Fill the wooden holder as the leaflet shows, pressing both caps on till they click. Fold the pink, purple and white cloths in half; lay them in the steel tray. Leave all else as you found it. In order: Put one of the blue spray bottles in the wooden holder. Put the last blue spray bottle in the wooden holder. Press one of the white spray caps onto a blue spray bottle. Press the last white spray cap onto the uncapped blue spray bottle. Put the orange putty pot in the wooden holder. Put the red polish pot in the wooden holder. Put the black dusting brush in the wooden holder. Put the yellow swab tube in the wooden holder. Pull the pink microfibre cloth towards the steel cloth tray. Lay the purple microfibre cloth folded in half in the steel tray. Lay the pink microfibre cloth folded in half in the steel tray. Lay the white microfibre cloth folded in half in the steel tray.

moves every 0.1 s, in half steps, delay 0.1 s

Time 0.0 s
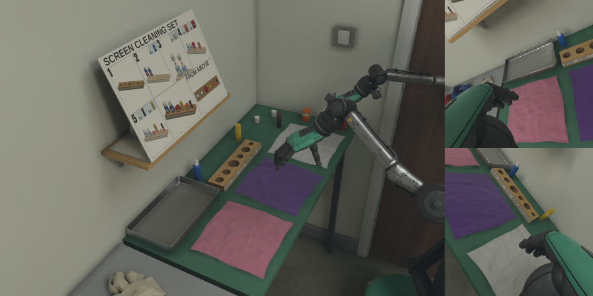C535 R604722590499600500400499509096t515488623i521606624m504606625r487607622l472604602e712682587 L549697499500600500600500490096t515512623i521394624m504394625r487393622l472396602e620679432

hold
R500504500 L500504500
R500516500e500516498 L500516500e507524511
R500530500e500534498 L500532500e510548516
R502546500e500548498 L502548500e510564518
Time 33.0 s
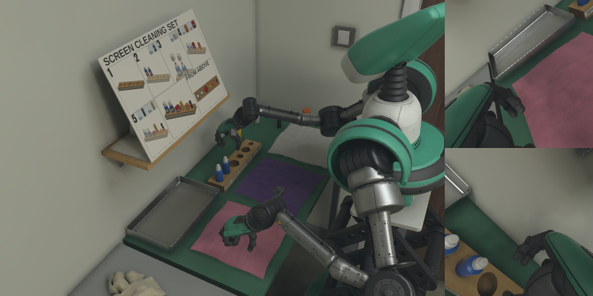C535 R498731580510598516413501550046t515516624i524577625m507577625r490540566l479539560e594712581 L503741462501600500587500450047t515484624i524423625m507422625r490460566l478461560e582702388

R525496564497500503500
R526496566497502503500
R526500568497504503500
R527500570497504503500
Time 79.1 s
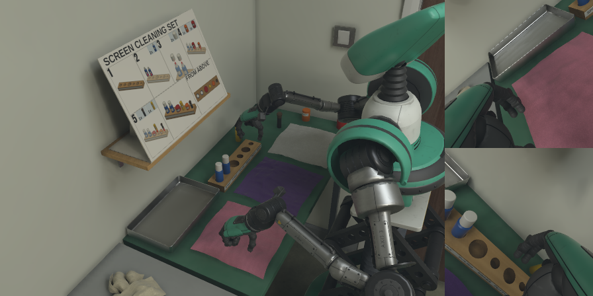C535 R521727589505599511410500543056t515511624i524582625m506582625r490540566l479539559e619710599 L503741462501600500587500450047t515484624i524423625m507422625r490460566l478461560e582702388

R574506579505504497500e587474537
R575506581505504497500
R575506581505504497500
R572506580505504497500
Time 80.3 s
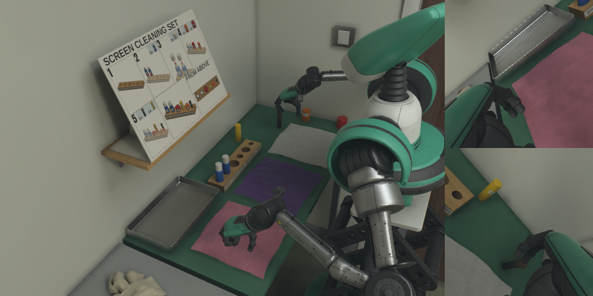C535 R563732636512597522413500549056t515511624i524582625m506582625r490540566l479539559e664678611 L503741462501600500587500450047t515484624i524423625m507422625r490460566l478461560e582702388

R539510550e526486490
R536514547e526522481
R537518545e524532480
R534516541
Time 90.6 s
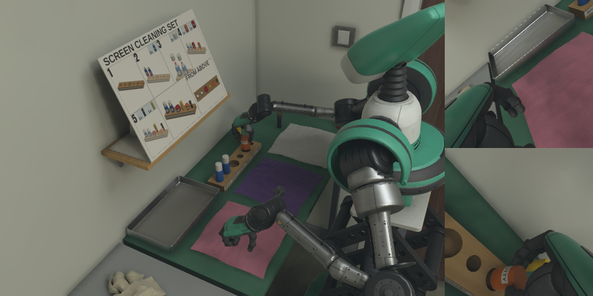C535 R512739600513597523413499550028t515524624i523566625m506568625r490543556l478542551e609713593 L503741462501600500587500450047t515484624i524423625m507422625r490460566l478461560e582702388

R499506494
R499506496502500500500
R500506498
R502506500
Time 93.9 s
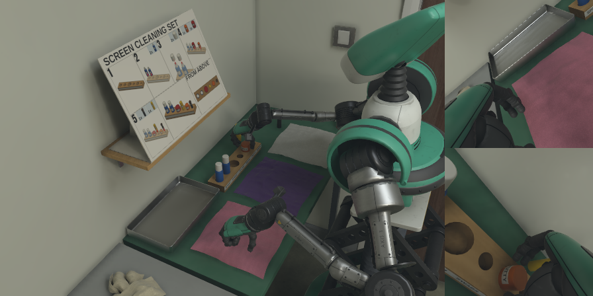C535 R512747599513596525413499550050t514514624i524579625m507580625r490541560l478540554e610714591 L503741462501600500587500450047t515484624i524423625m507422625r490460566l478461560e582702388

Rr500498503
Rr500498504l501499504
Rr500499503l500500502
Rr500500502
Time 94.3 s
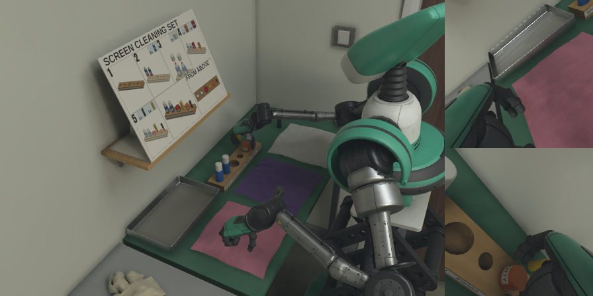C535 R512747599513596525413499550052t515513624i524580625m507580625r490539565l479539559e610714591 L503741462501600500587500450047t515484624i524423625m507422625r490460566l478461560e582702388

hold
Rr500501501
Rr500501501
R500496500
R500490500
R500482500
R502480500
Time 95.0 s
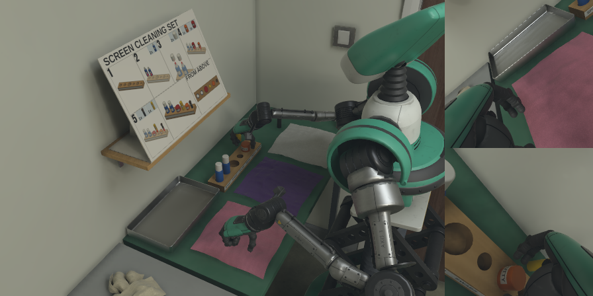C535 R512746599513596525413499550052t515513624i524580625m507580625r490540566l479539559e610714591 L503741462501600500587500450047t515484624i524423625m507422625r490460566l478461560e582702388

R502478501
R502478501i500501500m500501500
R502480501t500494500i500507500m500506500
R504484501
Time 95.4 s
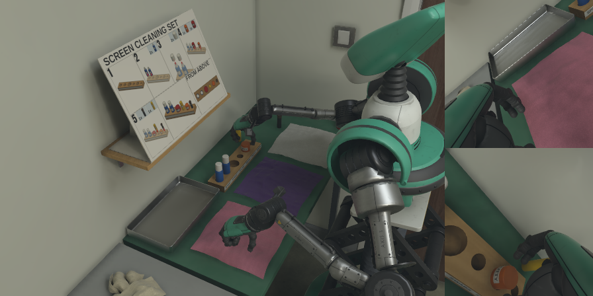C535 R512741599513596525413499550055t515512624i524582625m507582625r490540566l479539559e609713592 L503741462501600500587500450047t515484624i524423625m507422625r490460566l478461560e582702388

R511486504
R518488506
R527490508
R533488511
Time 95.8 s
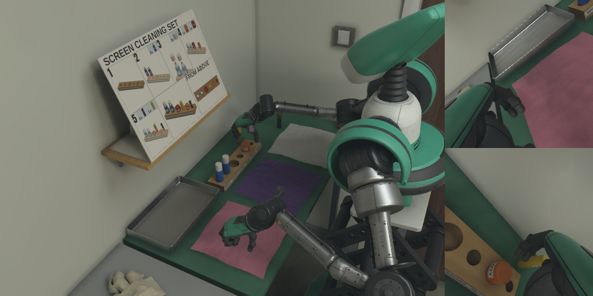C535 R515738600513596525413499550064t515507624i524587625m507586625r490540566l479539559e612713594 L503741462501600500587500450047t515484624i524423625m507422625r490460566l478461560e582702388

R543488515
R551492517
R556494518
R556494518
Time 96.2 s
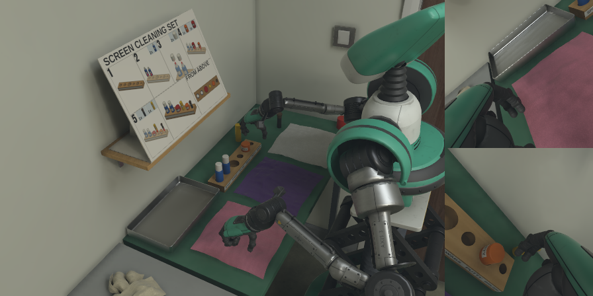C535 R525737604513596525413499550064t515507624i524587625m507586625r490540566l479539559e621713597 L503741462501600500587500450047t515484624i524423625m507422625r490460566l478461560e582702388

R558496519
R560498519501502498500
R564498518
R566498519501502498500
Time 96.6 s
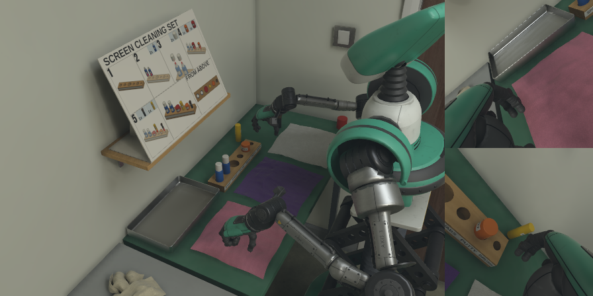C535 R538736607513596525414499551064t515507624i524587625m507586625r490540566l479539559e634711601 L503741462501600500587500450047t515484624i524423625m507422625r490460566l478461560e582702388

R573500520e575468521
R577500521501502498500
R581500522501502498500
R583500521501502498500
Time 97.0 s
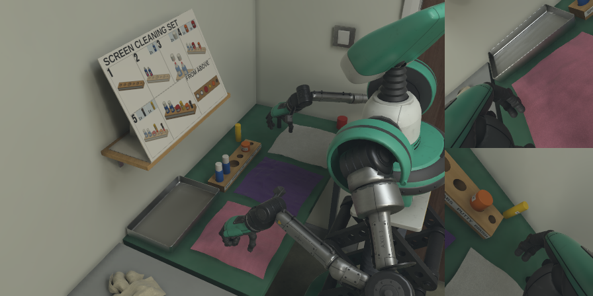C535 R551736611514595526414499551064t515507624i524587625m507586625r490540566l479539559e646706604 L503741462501600500587500450047t515484624i524423625m507422625r490460566l478461560e582702388

R581500522
R577500521501502498500
R568500519
R555500514e547414505
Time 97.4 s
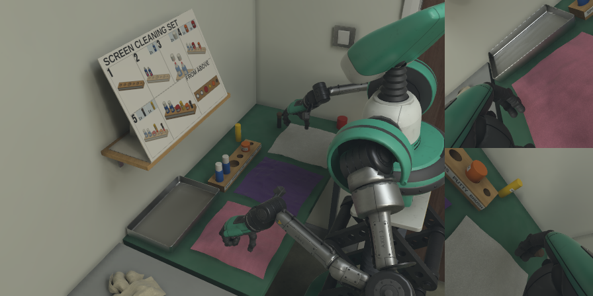C535 R569736616516595527415499553064t515507624i524587625m507586625r490540566l479539559e667683609 L503741462501600500587500450047t515484624i524423625m507422625r490460566l478461560e582702388

R543502508e543478482
R541504509e547526462
R546502514501502498500
R558500519
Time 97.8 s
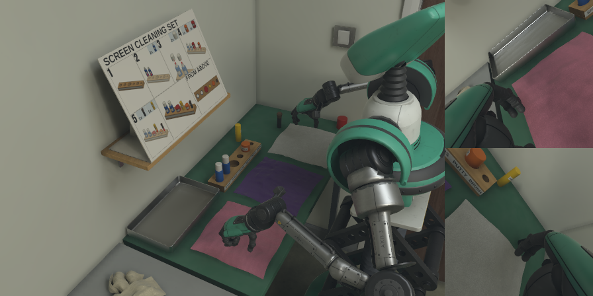C535 R578737618516595527415500553064t515507624i524587625m507586625r490540566l479539559e676684602 L503741462501600500587499450047t515484624i524423625m507422625r490460566l478461560e582702388

R570502525
R574504526501502498500
R572502526503502497500
R566502528e541524422
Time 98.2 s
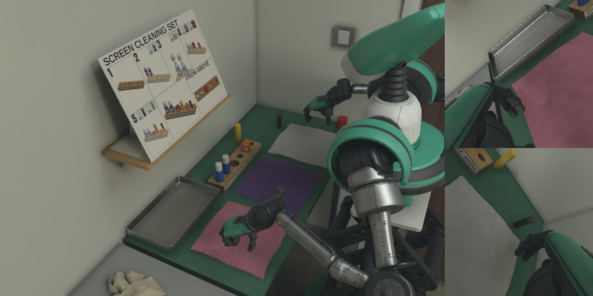C535 R593737624517594528416500554064t515507624i524587625m507586625r490540566l479539559e689691586 L503741462501600500587500450047t515484624i524423625m507422625r490460566l478461560e582702388

R560502527501502498500e529536421
R552504527501502498500e517536432
R545504526e512522448
R541506525e508516457
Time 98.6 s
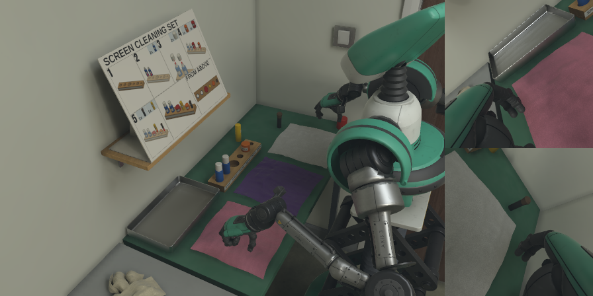C535 R604738629519594528416500554064t515507624i524587625m507586625r490540566l479539559e694697572 L503741462501600500587500450047t515484624i524423625m507422625r490460566l478461560e582702388

R537504524e505518462
R534506523
R530510522
R527510520e499512478
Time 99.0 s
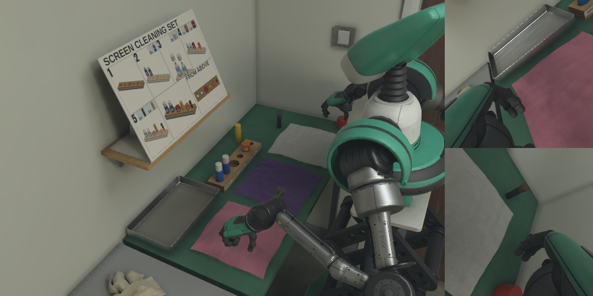C535 R611739634519594529416500554064t515507624i524587625m507586625r490540566l479539559e695699565 L503741462500600500587500450047t515484624i524423625m507422625r490460566l478461560e582702388

R525510519e492524473
R523508517
R519508518
R518510516
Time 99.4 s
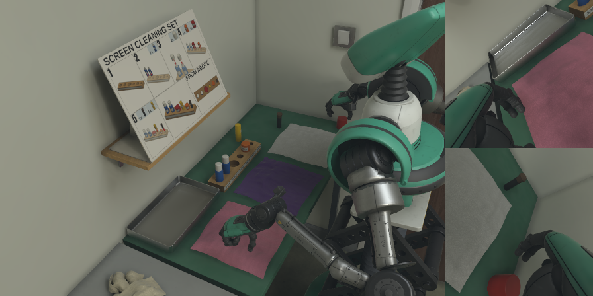C535 R615742638519594528416500554064t515507624i524587625m507586625r490540566l479539559e694701562 L503741462501600500587500450047t515484624i524423625m507422625r490460566l478461560e582702388

R516508515
R513506511
R511506510
hold
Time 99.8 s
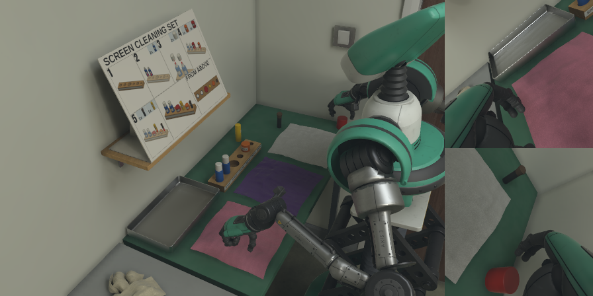C535 R618743640519594528416501554064t515507624i524587625m507586625r490540566l479539559e695701561 L503741462501600500587500450047t515484624i524423625m507422625r490460566l478461560e582702388

hold
hold
R500502502
R501506504
R501512506
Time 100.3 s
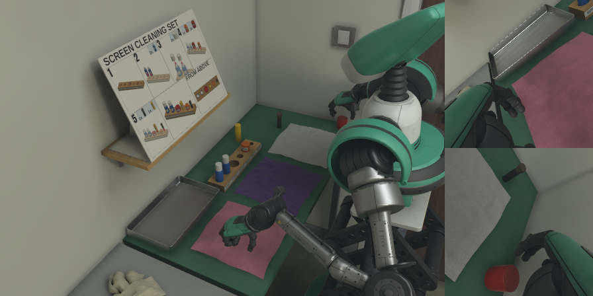C535 R619744641519594528416501554064t515507624i524587625m507586625r490540566l479539559e695701561 L503741462501600500587500450047t515484624i524423625m507422625r490460566l478461560e582702388

R501514506
R501516506
R502518508502502501500
R504518507
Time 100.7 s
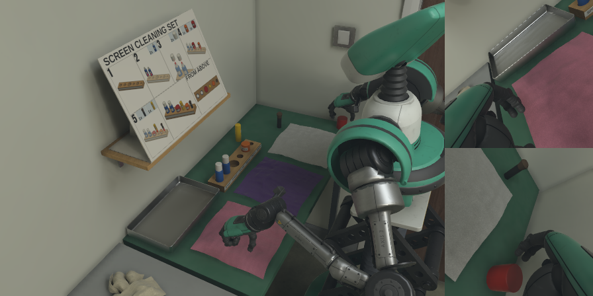C535 R619747643519594529416500555064t515507624i524587625m507586625r490540566l479539559e694702561 L503741462501600500587500450047t515484624i524423625m507422625r490460566l478461560e582702388

R503516505
R501512504
R501510504
R501504504
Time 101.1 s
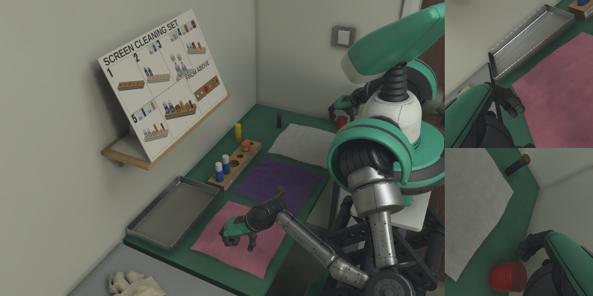C535 R619750643519594529416499555064t515507624i524587625m507586625r490540566l479539559e694702561 L503741462501600500587500450047t515484624i524423625m507422625r490460566l478461560e582702388

hold
hold
Rt500504500i500496500m500497500
Rt500506500i500494500m500495500
Rt500506500i500494500
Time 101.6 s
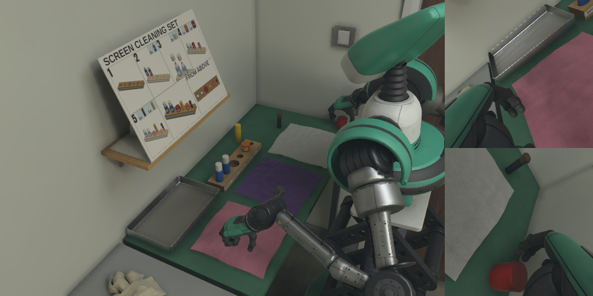C535 R619750644519594529416499555059t515510624i524583625m507584625r490540566l479539559e694703561 L503741462501600500587500450047t515484624i524423625m507422625r490460566l478461560e582702388

Rt500505500i500494500m500495500
Rt500504500i500495500m500495500
Rt500504500i500495500m500495500
Rt500504500i500495500m500495500
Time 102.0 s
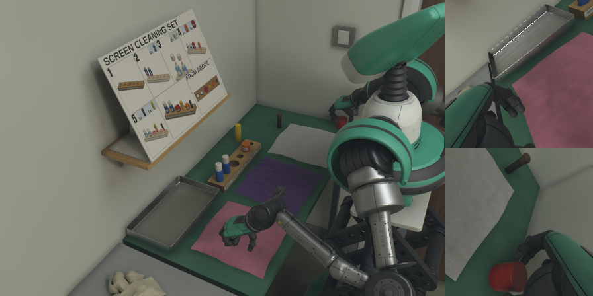C535 R619750644519594529416499555047t515515624i524577625m507578625r490540566l479539559e694703561 L503741462501600500587500450047t515484624i524423625m507422625r490460566l478461560e582702388

Rt500504500i500496500m500495500
Rt500504500i500496500m500495500
Rt500504500i500496500m499500500
Rt500499500i500496500m500501500
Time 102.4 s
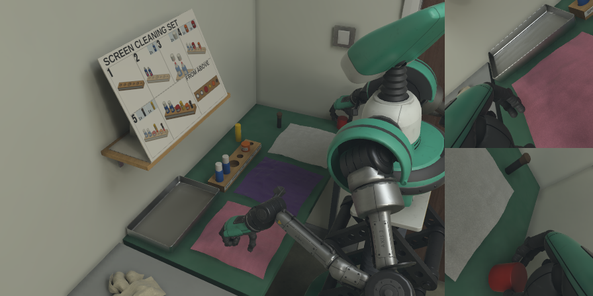C535 R619750644519594529416499555040t515518624i524573625m507574626r490540566l479539559e694703561 L503741462501600500587500450047t515484624i524423625m507422625r490460566l478461560e582702388

Rt500501500i500501500m500499500
Rt501509499i499497500m500494499r500500499l500500499
Rt501517497i499494499m500491498r500500497l501500497
Rt501513498i499495499m500494498
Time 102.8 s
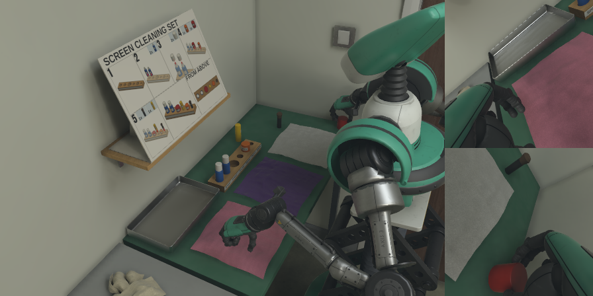C535 R619750644519594529416499555038t515519625i524572625m506573625r490540565l478539559e694703561 L503741462501600500587500450047t515484624i524423625m507422625r490460566l478461560e582702388

Rt501513498i499494499m500493498r500500497
Rt501514497m500492498r500500497l501500498
Rl500500498
Rt501515497r500500497l500500498
Ri500493499r500500497l500500498
Ri500493498l500501498
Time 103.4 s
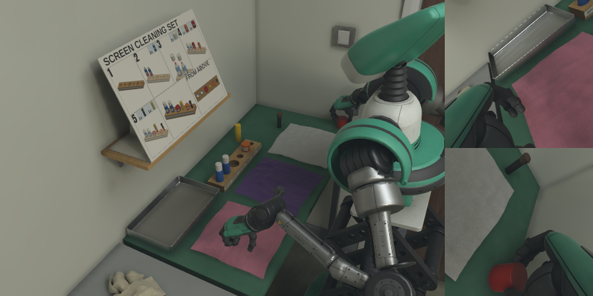C535 R619750644519594529416499555037t516520624i523571625m506573625r491540560l479539554e694703561 L503741462501600500587500450047t515484624i524423625m507422625r490460566l478461560e582702388

Rt500516496m500491497r499501498l500501498
R500494498i499493498
R497486497t500517496r500501498l500501499
R497480495t501517496r500501499l500501499
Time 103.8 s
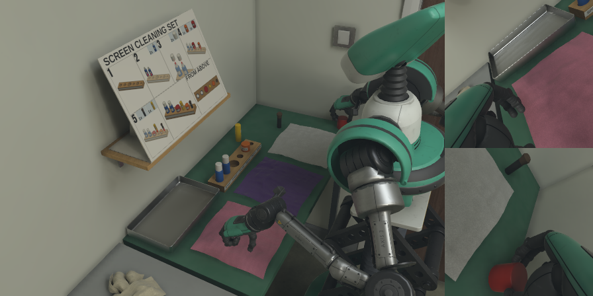C535 R619749643519594529416499555037t515520624i524571625m507573625r490541557l479540552e694702561 L503741462501600500587500450047t515484624i524423625m507422625r490460566l478461560e582702388

R494478493m499491497
R494478491t501519496i499492498m499490497r500501499l500501499
R491478490t501520495i499491498m499489497r500501499
R491480488
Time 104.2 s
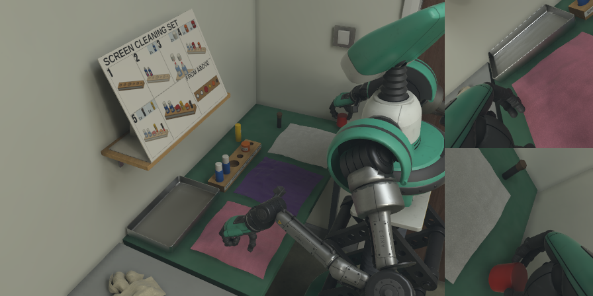C535 R618745642519594529416499555036t515521624i524571625m506573625r490542556l478542551e694702561 L503741462501600500587500450047t515484624i524423625m507422625r490460566l478461560e582702388

R486482485r499501500
R479486482
R472486478
R463486474
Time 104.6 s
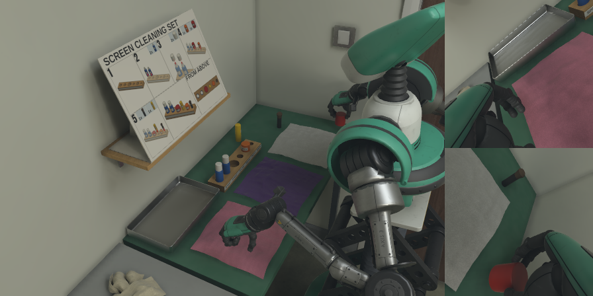C535 R615742639519594529417499555036t515521624i524571625m506573625r490543556l478542551e694702561 L503741462500600500587500450047t515484624i524423625m507422625r490460566l478461560e582702388

R456486469
R449488465
R442490462e482508535
R437490459498498500500
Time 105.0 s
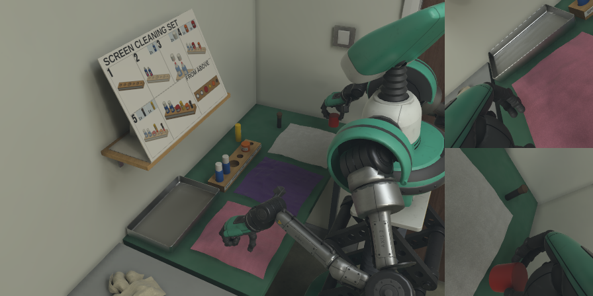C535 R604739631519594529417499555036t515521624i524571625m506573625r490543556l478542551e690705567 L503741462500600500587500450047t515484624i524423625m507422625r490460566l478461560e582702388

R435492460
R435496458
R434498456
R431498453500498500500
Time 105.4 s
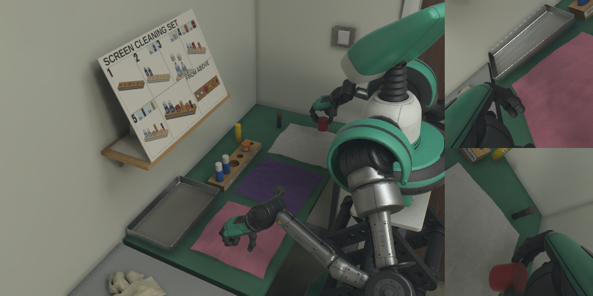C535 R590738622518594529416500555036t515521624i524571625m506573625r490543556l478542551e683708576 L503741462500600500587500450047t515484624i524423625m507422625r490460566l478461560e582702388

R428500449
R425500446
R421500443498498500500
R418500441
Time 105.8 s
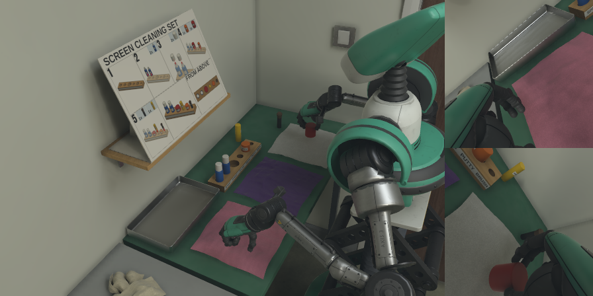C535 R575738611518594529416500554036t515521624i524571625m506573625r490543556l478542551e670712586 L503741462500600500587500450047t515484624i524423625m507422625r490460566l478461560e582702388

R417500437498496500500
R415500438
R413500438
R414500440500498500500
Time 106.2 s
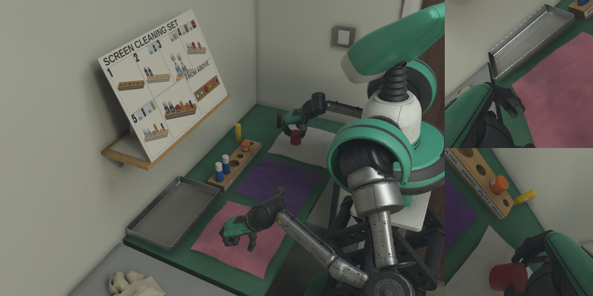C535 R560738600518594529415500552036t515521624i524571625m506573625r490543556l478542551e655719588 L503741462500600500587500450047t515484624i524423625m507422625r490460566l478461560e582702388

R416498442500496500500
R419498445
R420500449
R423500454499498502500
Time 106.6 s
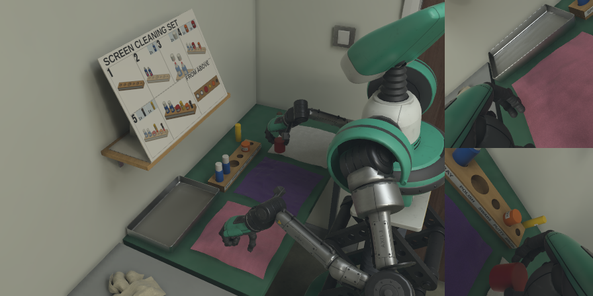C535 R541738588518594530414500551036t515521624i524571625m506573625r490543556l478542551e629726582 L503741462500600500587500450047t515484624i524423625m507422625r490460566l478461560e582702388

R427500460499496502500
R433500467
R438500472500498500500
R441500475
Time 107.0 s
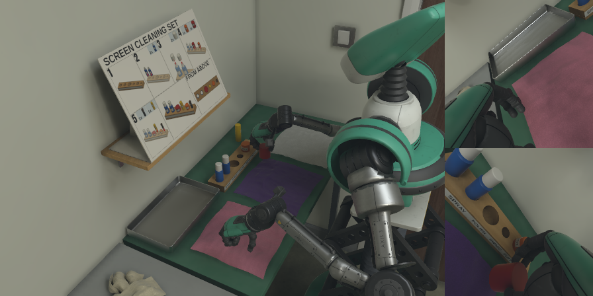C535 R527738580517594530413500550036t515521624i524571625m506573625r490543556l478542551e615726577 L503741462500600500587500450047t515484624i524423625m507422625r490460566l478461560e582702388

R442500479
R442500483
R445500486
R450502489
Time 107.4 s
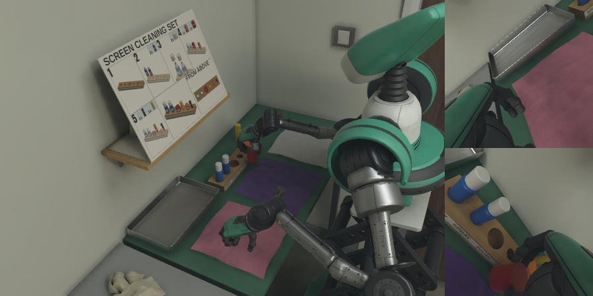C535 R515739576518594530413500550036t515521624i524571625m506573625r490543556l478542551e604723573 L503741462500600500587500450047t515484624i524423625m507422625r490460566l478461560e582702388

R455502492
R460502497
R465502498
R471502501
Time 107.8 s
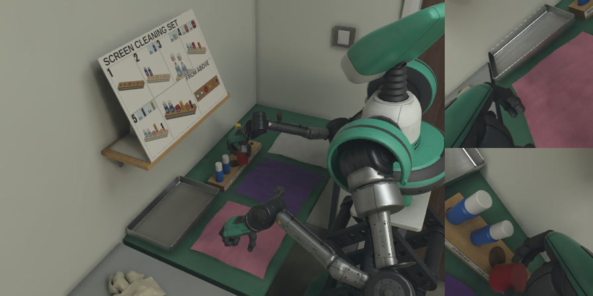C535 R506739575517594530413500550036t515521624i524571625m506573625r490543556l478542551e597720570 L503741462501600500587500450047t515484624i524423625m507422625r490460566l478461560e582702388

R476502504
R479502505
R480502503
R484502504
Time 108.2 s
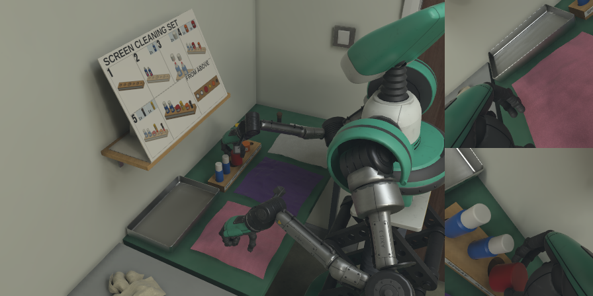C535 R501740576517594530413500549036t515521624i524571625m506573625r490543556l478542551e594719569 L503741462501600500587500450047t515484624i524423625m507422625r490460566l478461560e582702388

R487502505
hold
hold
hold
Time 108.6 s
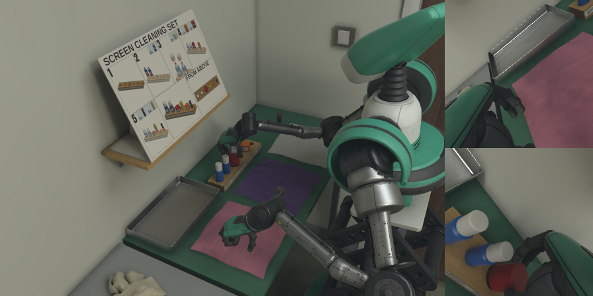C535 R499740577517594530413500549036t515521624i524571625m506573625r490543556l478542551e593718569 L503741462501600500587500450047t515484624i524423625m507422625r490460566l478461560e582702388

R500500500
R500502500
R498502500
R498504500
hold
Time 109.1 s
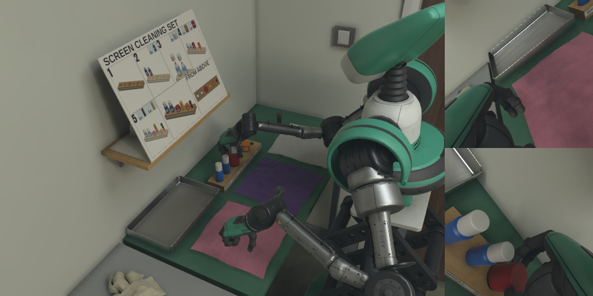C535 R499741577517594530413500549036t515521624i524571625m506573625r490543556l478542551e593718569 L503741462501600500587500450047t515484624i524423625m507422625r490460566l478461560e582702388

R500504498
R500506498
R502508500
R502508500
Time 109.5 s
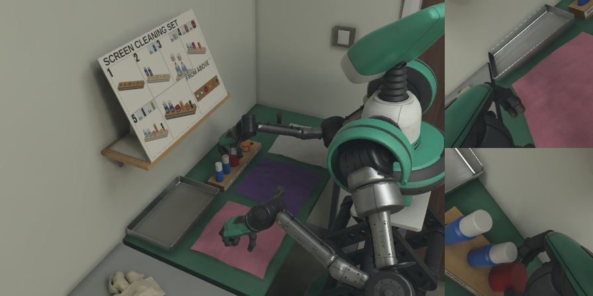C535 R499742577517594530413500549036t515521624i524571625m506573625r490543556l478542551e593718569 L503741462501600500587500450047t515484624i524423625m507422625r490460566l478461560e582702388

R502510500i498491498m501489496
R500512500
R500510500
R502508500
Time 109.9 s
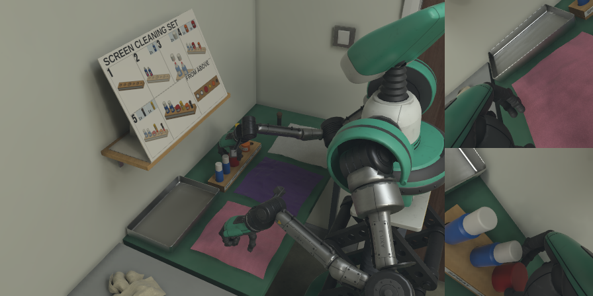C535 R499744577517594530413500549036t515521624i524571625m507573625r490543556l478542551e594719568 L503741462501600500587500450047t515484624i524423625m507422625r490460566l478461560e582702388

R502508500
R502510500
R500512500
R500510500
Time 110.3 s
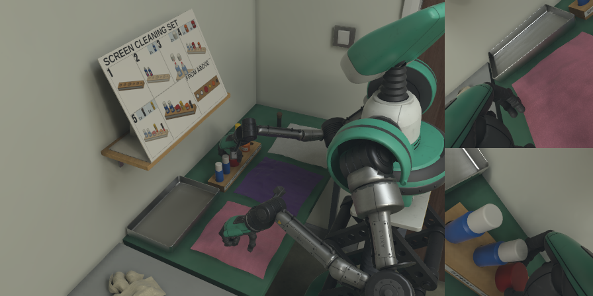C535 R499747577517594530413500549036t515521624i524571625m507573625r490543556l478542551e594719568 L503741462501600500587500450047t515484624i524423625m507422625r490460566l478461560e582702388

R502508500
R502508500
R500498500
R500498500
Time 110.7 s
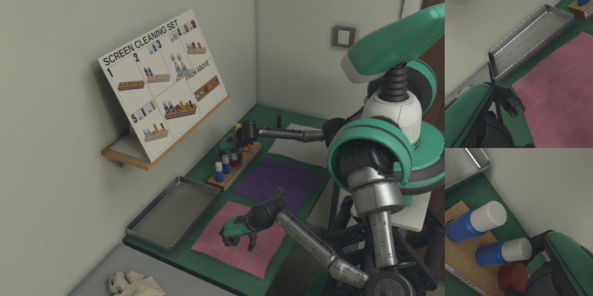C535 R499747577517594530413499549036t514521624i523570625m507573625r490543556l478542551e594719568 L503741462500600500587500450047t515484624i524423625m507422625r490460566l478461560e582702388

hold
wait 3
Rt502519496
Rt501509499i499496500m500495499
Rt500499500i500501500m500500501
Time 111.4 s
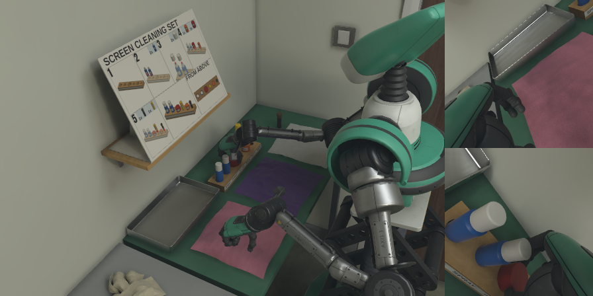C535 R499747577517594530413500549036t515521624i524571625m507573625r490543556l478542551e594719568 L503741462501600500587500450047t515484624i524423625m507422625r490460566l478461560e582702388

Rm500501500
Rt500499500i500502500m500502500
Rt500499500i500502500m500502499
Rt500497500i500503500m500503500
Rt500491500i500510500m500509500r500499504l500499501
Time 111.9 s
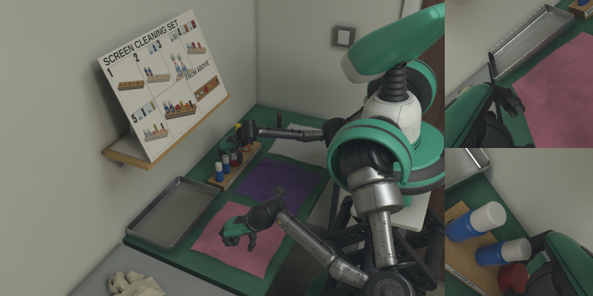C535 R499747577517594530413500549042t515518624i524573625m506576625r490543556l478542551e594719568 L503741462501600500587500450047t515484624i524423625m507422625r490460566l478461560e582702388

Rt500491500i500510500l501498505
Ri500508500r501497504l500498504
Rr500499505l501498504
Rr500499505l501499504
